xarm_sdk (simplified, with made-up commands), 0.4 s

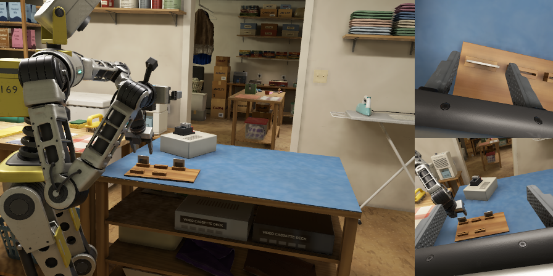R 356 -119 1161, 39 92 -7, 92 -39 1, 110. L 324 319 864, 18 47 -86, 93 -36 0, 63. Base. Camera 262 -1207 1280, 22 95 -22, 98 -21 5
right.set_servo_cartesian([355.6, -118.7, 1161.1, 170.0, -85.9, 76.8])
right.set_gripper_position(850)
left.set_servo_cartesian([324.5, 318.9, 864.5, -180.0, -30.3, 68.9])
left.set_gripper_position(489)
base.move(0.0, 0.0, 0.0)

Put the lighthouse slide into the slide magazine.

right.set_servo_cartesian([355.6, -118.5, 1161.2, 170.1, -86.0, 76.7])
left.set_servo_cartesian([325.6, 318.5, 840.0, -179.9, -30.3, 68.8])
